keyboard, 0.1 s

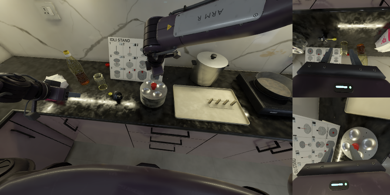R 49 362 458, 7 87 48, 22 46 -86, 54. L -351 381 319, 13 81 57, -97 0 23, 54. Base. Head 6 52. Camera 1448, 0 79 62, 100 0 0

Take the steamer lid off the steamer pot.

R> r5 w10 i1 q7 l4
